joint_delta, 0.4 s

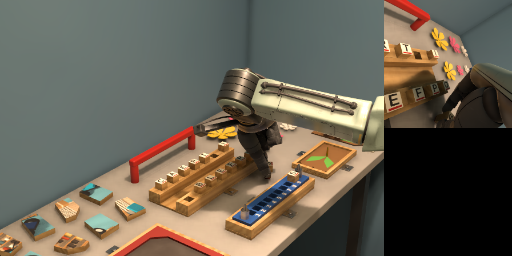R joints -28 17 78 -44 -97 61, 578 101 35, -19 -28 -94, 72 -69 5, 4, tips 20 40 149, 22 72 150, 8 54 76, -13 52 67. Torso joints 716. Camera -258 982 670, 71 -57 -41, -63 -77 0

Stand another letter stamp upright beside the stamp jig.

R500501492500505506496t501508498i500491497m500500500r500500500
